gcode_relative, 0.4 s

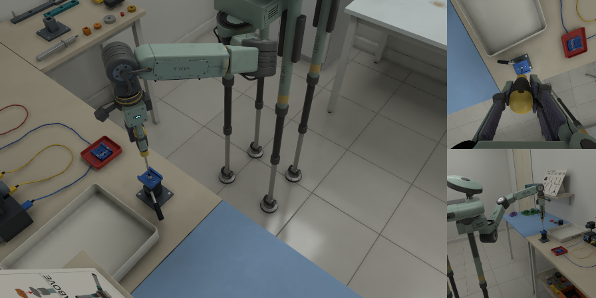R 750 103 266, 0 0 -100, -37 -93 0, 31. Base. Camera 1116 716 1025, -48 -43 -76, -65 76 -1

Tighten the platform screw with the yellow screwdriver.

G91 G1 X-2.4 Y-0.6 Z0.0 A0.2 B0.0 C49.2 S21.7
